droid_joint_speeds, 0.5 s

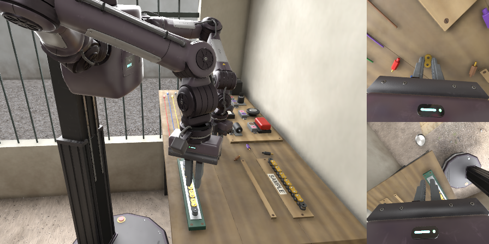R joints -35 124 24 115 -63 17 52, 424 -339 192, 0 0 -100, -100 9 0, 10. L joints 89 34 -121 101 -59 -6 36, 427 150 12, 0 0 -100, 86 -50 0, 16. Torso joints 807. Base. Camera 514 -845 596, -21 88 -44, 97 24 2

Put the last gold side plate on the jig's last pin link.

[0.00, 0.00, 0.00, 0.00, 0.00, 0.00, 0.00, 0.91, 0.06, 0.03, 0.04, 0.08, -0.08, 0.03, 0.06, 1.00, 0.000, 0.000, 0.000, 0.000]
